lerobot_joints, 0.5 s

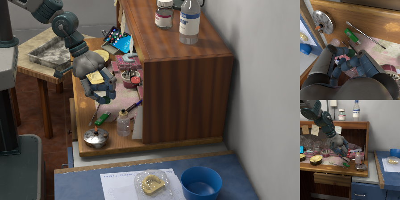R joints -1 -83 28 103 17 21 -68, 365 497 81, 31 40 -86, -79 61 0, 22, tips 0 -19 158, -20 0 121, 0 22 160, -31 0 157. Torso joints 502. Camera 1597 396 893, -81 17 -56, 19 98 2
{"j1.pos": -1.3, "j2.pos": -83.3, "j3.pos": 28.4, "j4.pos": 102.9, "j5.pos": 16.7, "j6.pos": 21.4, "j7.pos": -67.7, "grip.pos": 13, "thumb_x.pos": 0.0, "thumb_y.pos": -18.7, "thumb_z.pos": 157.9, "index_x.pos": -20.1, "index_y.pos": 0.0, "index_z.pos": 121.1, "middle_x.pos": 0.0, "middle_y.pos": 21.8, "middle_z.pos": 159.9, "ring_x.pos": -30.5, "ring_y.pos": 0.0, "ring_z.pos": 157.3, "t1.pos": 501.6}

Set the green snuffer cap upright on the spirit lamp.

{"j1.pos": 7.8, "j2.pos": -74.6, "j3.pos": 26.3, "j4.pos": 102.5, "j5.pos": 4.6, "j6.pos": 21.3, "j7.pos": -84.0, "grip.pos": 4, "thumb_x.pos": 0.0, "thumb_y.pos": -7.4, "thumb_z.pos": 152.6, "index_x.pos": -20.0, "index_y.pos": 0.0, "index_z.pos": 121.0, "middle_x.pos": 0.0, "middle_y.pos": 4.6, "middle_z.pos": 151.8, "ring_x.pos": -30.9, "ring_y.pos": 0.0, "ring_z.pos": 157.6, "t1.pos": 501.5}
